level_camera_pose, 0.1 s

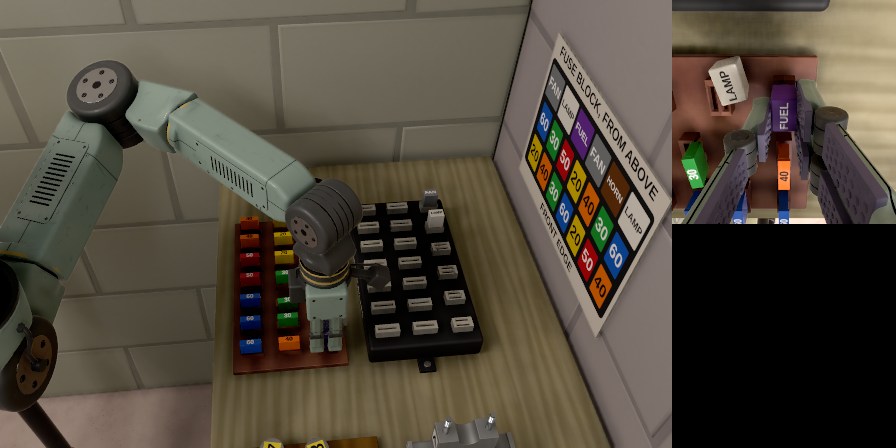R -11 772 510, 0 100 0, 10 0 -100, 16. Base. Camera 823, 0 73 69, 100 -1 0
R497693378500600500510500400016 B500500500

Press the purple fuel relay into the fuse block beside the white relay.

R498687378500600500510500400008
